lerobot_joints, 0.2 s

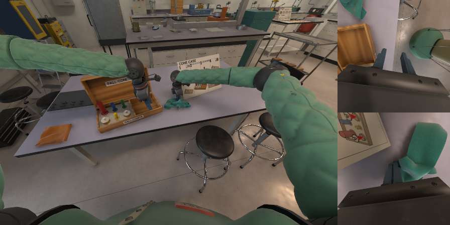R joints 87 25 -105 83 84 -78 132, 873 -78 20, 2 -12 -99, -95 -30 2, 2. L joints 110 47 -112 128 97 -64 -6, 602 103 206, 2 -21 -98, -99 -11 0, 40. Torso joints 614. Base. Head 0 46. Camera 145 2 623, 69 0 -72, 0 -100 0
{"right_j1.pos": 87.0, "right_j2.pos": 25.3, "right_j3.pos": -104.9, "right_j4.pos": 82.7, "right_j5.pos": 84.2, "right_j6.pos": -78.5, "right_j7.pos": 131.5, "right_grip.pos": 2, "left_j1.pos": 109.6, "left_j2.pos": 46.6, "left_j3.pos": -112.0, "left_j4.pos": 128.0, "left_j5.pos": 96.8, "left_j6.pos": -64.0, "left_j7.pos": -6.3, "left_grip.pos": 36, "t1.pos": 613.6, "forward.pos": 0.0, "left.pos": 0.0, "turn_left.pos": 0.0, "pan.pos": -0.1, "tilt.pos": 45.7}

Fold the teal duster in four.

{"right_j1.pos": 88.8, "right_j2.pos": 26.8, "right_j3.pos": -103.8, "right_j4.pos": 84.6, "right_j5.pos": 85.6, "right_j6.pos": -79.0, "right_j7.pos": 131.9, "right_grip.pos": 0, "left_j1.pos": 109.7, "left_j2.pos": 46.7, "left_j3.pos": -111.9, "left_j4.pos": 128.1, "left_j5.pos": 96.9, "left_j6.pos": -64.1, "left_j7.pos": -6.2, "left_grip.pos": 36, "t1.pos": 612.8, "forward.pos": 0.1, "left.pos": -0.2, "turn_left.pos": 0.0, "pan.pos": -0.1, "tilt.pos": 45.7}
